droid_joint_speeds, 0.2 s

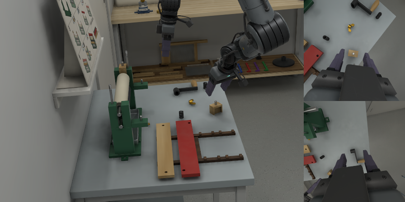R joints -24 64 -38 125 -24 -55 89, 188 -286 954, 18 0 -98, 1 -100 0, 54. L joints -25 20 -78 92 30 -31 -13, 5 -64 866, 24 -44 -87, -87 -49 0, 60. Torso joints 675. Base. Camera 195 1562 1648, 3 -89 -45, -100 1 -9

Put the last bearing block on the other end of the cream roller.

[0.00, 0.00, 0.00, 0.00, 0.00, 0.00, 0.00, 0.42, 0.02, -0.02, 0.02, -0.09, -0.07, 0.05, 0.05, 0.36, -0.001, 0.000, 0.000, 0.00]
